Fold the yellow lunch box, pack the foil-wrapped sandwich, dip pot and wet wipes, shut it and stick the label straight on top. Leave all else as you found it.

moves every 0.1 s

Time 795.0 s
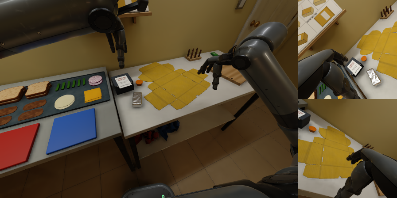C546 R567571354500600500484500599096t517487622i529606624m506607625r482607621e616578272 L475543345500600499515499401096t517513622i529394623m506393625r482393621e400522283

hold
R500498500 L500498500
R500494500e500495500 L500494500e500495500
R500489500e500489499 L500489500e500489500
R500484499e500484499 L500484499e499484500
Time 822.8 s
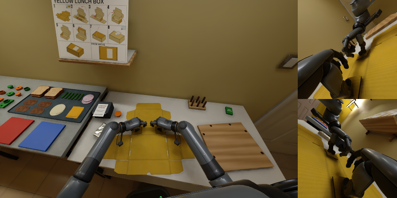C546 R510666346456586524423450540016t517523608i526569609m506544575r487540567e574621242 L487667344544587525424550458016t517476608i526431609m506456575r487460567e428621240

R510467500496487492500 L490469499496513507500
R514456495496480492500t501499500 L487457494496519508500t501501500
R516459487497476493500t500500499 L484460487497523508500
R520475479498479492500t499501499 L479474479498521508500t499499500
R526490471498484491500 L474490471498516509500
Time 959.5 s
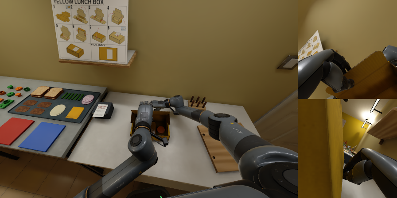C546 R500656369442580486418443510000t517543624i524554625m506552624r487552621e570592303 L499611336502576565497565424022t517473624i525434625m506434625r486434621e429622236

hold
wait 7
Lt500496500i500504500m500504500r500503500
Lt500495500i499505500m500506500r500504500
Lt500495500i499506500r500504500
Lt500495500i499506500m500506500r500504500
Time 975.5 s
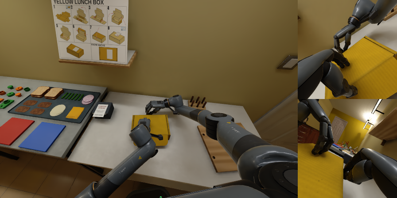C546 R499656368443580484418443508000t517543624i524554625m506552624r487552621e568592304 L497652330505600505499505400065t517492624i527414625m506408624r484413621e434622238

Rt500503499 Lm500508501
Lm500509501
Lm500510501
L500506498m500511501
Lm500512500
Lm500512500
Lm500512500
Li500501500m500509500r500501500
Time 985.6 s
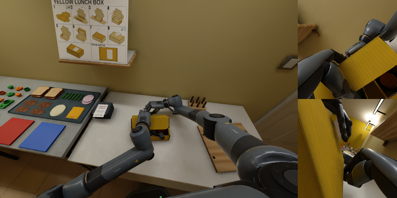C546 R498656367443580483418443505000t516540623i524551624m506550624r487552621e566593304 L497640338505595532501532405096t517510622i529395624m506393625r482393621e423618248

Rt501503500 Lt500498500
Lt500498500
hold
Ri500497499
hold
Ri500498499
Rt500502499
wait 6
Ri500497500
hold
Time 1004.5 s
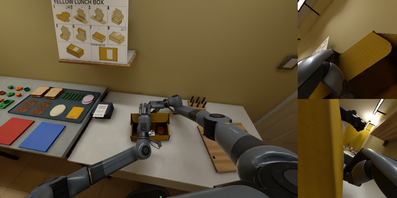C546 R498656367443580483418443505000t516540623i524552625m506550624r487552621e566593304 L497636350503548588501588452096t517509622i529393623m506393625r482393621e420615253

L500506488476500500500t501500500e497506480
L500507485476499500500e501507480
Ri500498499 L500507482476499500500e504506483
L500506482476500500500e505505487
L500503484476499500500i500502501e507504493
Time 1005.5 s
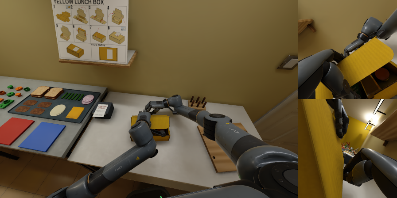C546 R498656367443580483418443505000t516540623i524552625m506550624r487552621e566593303 L497636332505599515502515401096t517509622i529395624m506393625r482393621e428619247

L501494498495500500500
Lt500501500
L499500500500500500500
hold
L500499500t500494502i500503501m500503500r500502500
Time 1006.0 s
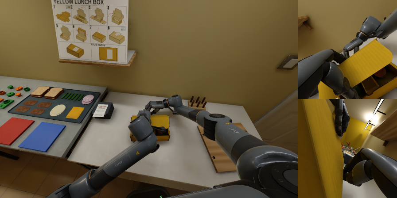C546 R498656367443580483418443505000t516540623i524552625m506550624r487552621e566593303 L498634332505599510502510401096t517513622i529395624m506393625r482393621e430619248

L501491499t500489502i499508501m500508500r501508500
L501483498t500487501i499508501m500512500r501511500
L500481498t500488500i500497499m500512500r501511500
L500482498t500492500m500512500r501511500
L500485499502500500500t500495500i500500499m500502500r500504500e499498506
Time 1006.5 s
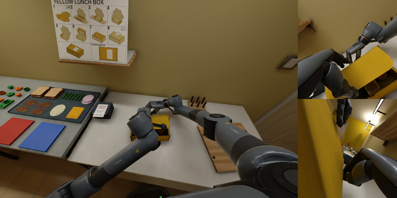C546 R498656367443580483418443505000t516540623i524552625m506550624r487552621e566593303 L498626331505599510502510401075t517496624i528401626m506408625r483408621e431619251

L500488499504500500500t500483500i499514501m500505500r500504500
L499491499510500500500t500499500i500501499m500503500r500503500
L499493500516500501500i500501498
L498495500518500501500i500502498
L498497501517500500500t500497500i500498500m500501500
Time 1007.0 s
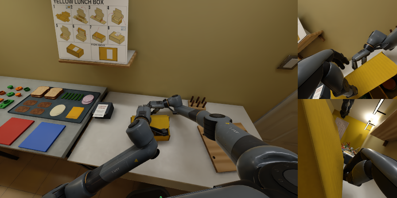C546 R498656367443580483418443505000t516540623i524552625m506550624r487552621e566593304 L497621332504595531502531405065t517492624i528409625m506413625r484413621e426619248

L499499501511500500500t500484499i500502501m500505500
Lt500502500i500502500m500500499
Li500503499m500499500
Li500503499
L500501500
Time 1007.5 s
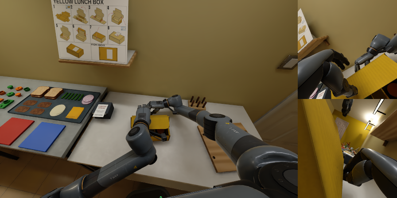C546 R498656367443580483418443505000t516540623i524552625m506550624r487552621e566593303 L497621332504591540502540408064t517493624i527411625m506413625r484413621e423618246

R500500498 L500510500502500500500
R500500497 L500519498503500500500i500501500
L499522493503500500500
L500522489e491499488
L500523491502500500500t499500499
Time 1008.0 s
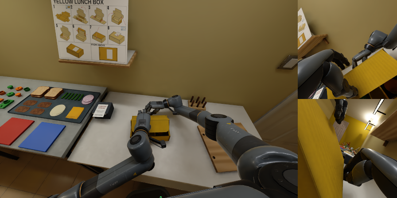C546 R498656366443580483418443505000t516540623i524552625m506550624r487552621e567593303 L497630330504590544502544410064t517494624i527413625m506413625r484413621e420619241

L500522496
Ri500497499 L499522504498500500500
L499520511494500500500
L499516515490500499500
L499515515488500500500
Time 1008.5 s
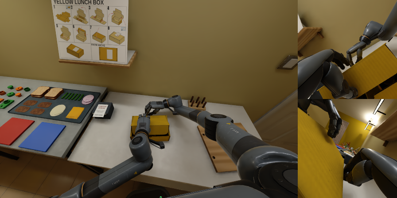C546 R498656367443580483418443505000t516540623i524552625m506550624r487552621e567593303 L497641332504593537502537407065t517495623i527413625m506413625r484413621e421619241

L500514509492500500500t500498500
L500514502496500500500
Ri500498499 L499513498497500500500t500497501e498500501
L500511495495500500500t500496501
L500511492490500500500
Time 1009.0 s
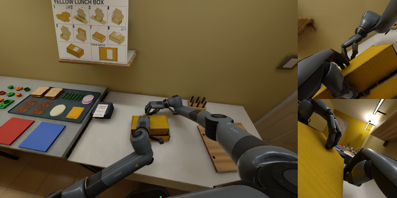C546 R498656367443580483418443505000t516540623i524552625m506550624r487552621e567593303 L497648333504596526502526403067t516496623i527413625m506411624r484413621e423619244

L500511490486500500500t500496500m500501500r500502500
L500509490486500499500t500494500i500503500m500503500r500505500
Ri500497499 L500508492488500499500t501492500i500504500m500506500
L500508493492500500500t501492500i500504500m500507500r500498500
L500506495495500500500t500492500i500504500m500508500
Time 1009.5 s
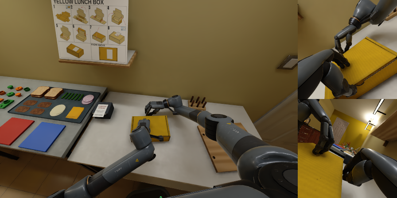C546 R498656366443580483418443505000t516541623i524552625m506550624r487552621e567593303 L497652328505600506502506400058t517488624i527416625m506410624r484416621e425619244

L500504498t500506500i500497500m500503500
Lm500502500
L500502499
Lm500502501
R500499501 L500499499t500497500i500502500m500504501r500502500
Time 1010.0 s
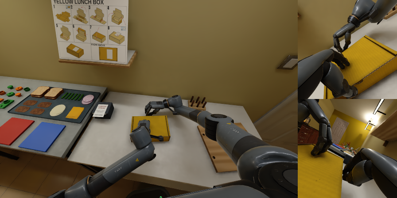C546 R498656366443580483418443505000t516541623i524552625m506550624r487552621e567593303 L497653328505600504502504400064t517493624i527414625m506412624r484413621e425620244

R500493506t500498499i500502500m500505500r500504500 L500489499t500491500i499508500m500509500r501508500
R501485511501500499500t500490500i501511501m500515502r499511500 L499479500t500488500i499511500m500512500r501511500
R510477510505502496500t500484501i501516501m500517501r499516501e527488500 L496476502t500489500i499512500m500512500r501512500e497497507
R520469508508505494500t500486501i501514500m500514500r499511500e550483493 L493479503501501501500t500490500i499512500m500512500r501512500
R529467505510506493500i501509499r499508500 L483480506502502501500t500492500i499506500m500505500r501506499
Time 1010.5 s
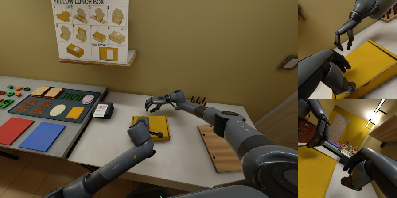C546 R502647371447584490415447505023t516527624i525566625m506567625r486566621e578588303 L495644328505600504501504400035t517479624i526428625m506428625r485428621e425619246

R538472499510504492500 L463477512503503501500t500498500i500504500m500505500r500505499
R544480490507503491500 L444477517504504502500m500501500r500502500
R545487474503500492500 L432479520504504502500t500497499i500504499m500503499
R544494460500498493500 L430485520506504501500t500499500i500501500m500501500
R545495458500498493500 L434492516512503500500t500498500i500501500m500501500e459480468
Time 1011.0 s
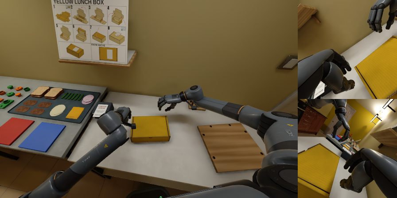C546 R526637361461592502408461503029t516524624i526570624m506570625r485570621e606574290 L465633337503599512494512401025t517475623i525434624m506433624r486432621e406611241

R546495459499497494500 L438497512519503499500i500499500
R546496460499497494500 L440502510524504498500
R538497467499498494500 L440506509527504497500
R520498483 L439510509529504497500
L439516508529504497500
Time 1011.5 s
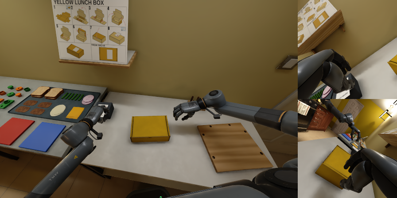C546 R547635344471596501404471500029t516524624i526570624m506570625r485570621e619561277 L431633346509584553489554417025t517474624i525433624m506433625r486432621e397606216

R500502501499499500500 L437523507528503497500
L447523505524502497500
L472514502513501498500
hold
hold
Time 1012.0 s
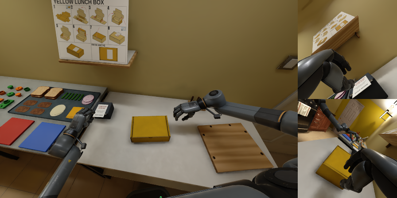C546 R547636344471596500404471500029t516524624i526570624m506570625r485570621e619561276 L410640348515562577488579439025t517474624i525433624m506433625r486432621e410614212

hold
L501501500500500500500
L500502500
L501514501
L503530502
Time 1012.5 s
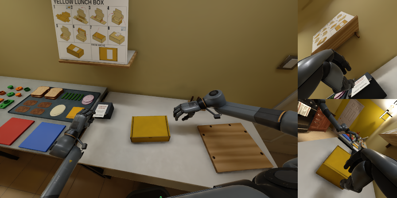C546 R547636344471596500404471500029t516524624i526570624m506570625r485570621e618561277 L411642348514562577488579439025t517474624i525433624m506433625r486432621e411615213

L503533506500499500500
L502527511
L502518514
L501509516
L500504516
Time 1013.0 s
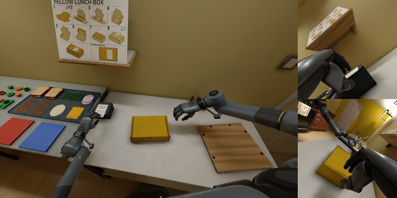C546 R547636344471596500404471500029t516524624i526570624m506570625r485570621e618561276 L412655355514562578489579439025t517474624i525433624m506433625r486432621e417619222

L500501513
L501500508
hold
hold
hold
hold
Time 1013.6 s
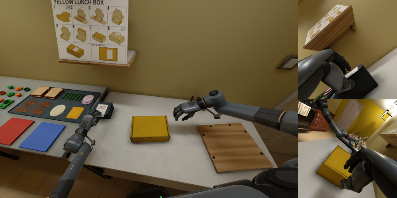C546 R547636344471596500404471500029t516524624i526570624m506570625r485570621e618561277 L412655358514562577489579439025t517474624i525433624m506433625r486432621e417619226

L499500500
hold
L499500500
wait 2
Lt500498500i500501500m500502500r500502500
Lt500495500i500504500m500505500r500506500
Lm500505500
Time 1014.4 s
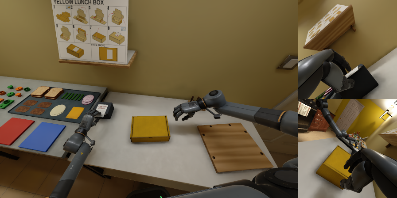C546 R547636344471596500404471500029t516524624i526570624m506570625r485570621e618561277 L412655358514562577489579439019t517471624i525435625m506436625r486436621e417619226

Lt500495500i500504500m500505500r501506500
Lt500496500i500504500m500505500r501506500
Lt500496500i500504500m500505500r501506500
Lt499496500i500505500m500505500r501506500
Lt499496500i500505500m500505500r501506500
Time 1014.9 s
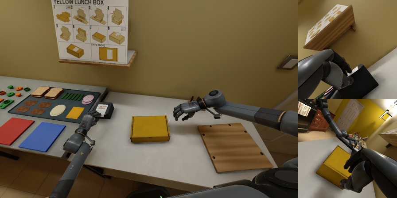C546 R547636344471596500404471500029t516524624i526570624m506570625r485570621e618561277 L412655358514562577489579439006t517465624i525441625m506443625r487445621e417619226

Lt500495500i500505500m500505500
Lt500494500i500505500m500501500
Lt500498499i500505500m500500499
Lt501494498i500502499m500504498r500503499
Lt501492497i500503498m500505498
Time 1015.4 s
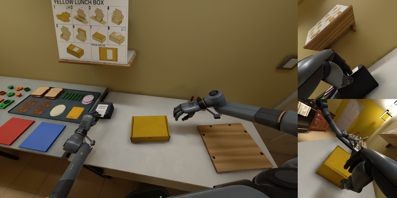C546 R547636344471596500404471500029t516524624i526570624m506570625r485570621e618561277 L412655358514562578489579439003t517465624i524446625m506445625r487449621e417619226

L500501496t501491497i500502498m500504499r500502499
L500500489
L500499480i500503499
L500494471t502493498i500505498m500506497r500503499
L499482471t501493498i500503499m500504498r500502499
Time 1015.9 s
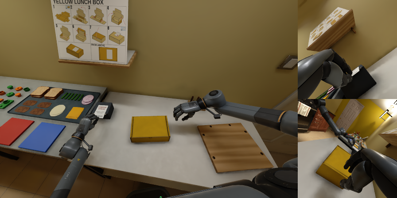C546 R547636344471596500404471500029t516524624i526570624m506570625r485570621e618561277 L411653350514562577489579439000t517459622i524447624m506448624r487450621e416618218

L499470477t501496499
L499455485t501495499i500502500m500501500
L499443492t501494498i500503499
L501456496t501493497i500504498m500502499
L501483498t501492497i500506498m500503499
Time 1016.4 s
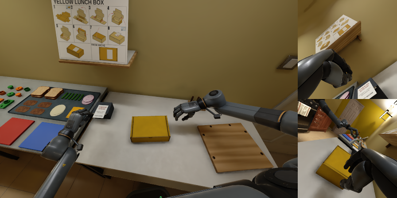C546 R547636344471596500404471500029t516524624i526570624m506570625r485570621e618561277 L411630343514562577489578439000t517457622i524446624m506448624r487450620e408611206

Lt501491497
Lt501497499i500503499m500501499
L500500500t500501501i500501500m500499500r500499500
Lm500500501
L500502500i500501500m500499500r500498500
